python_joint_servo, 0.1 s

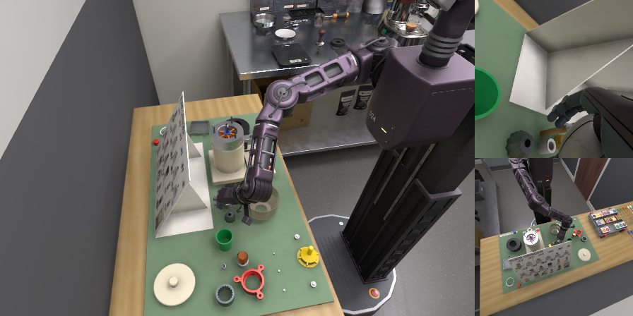R joints 80 -5 -120 63 59 -81 107, 549 20 880, -11 -19 -98, 87 -50 0, 46, tips 12 10 105, 20 68 106, 6 69 105, -9 34 55, -18 32 50. Torso joints 740. Base. Camera 595 539 1665, -10 -68 -73, -99 17 -2
arm.servo_j([1.401, -0.085, -2.091, 1.096, 1.033, -1.410, 1.867])
arm.gripper.move(0.046)
arm.move_thumb(0.012, 0.010, 0.105)
arm.move_index(0.020, 0.068, 0.106)
arm.move_middle(0.006, 0.069, 0.105)
arm.move_ring(-0.009, 0.034, 0.055)
arm.move_little(-0.018, 0.032, 0.050)
torso.move(0.740)
base.move(0.000, 0.000, 0.000)

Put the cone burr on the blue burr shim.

arm.servo_j([1.359, -0.095, -2.093, 1.048, 1.006, -1.388, 1.858])
arm.move_little(-0.018, 0.033, 0.049)
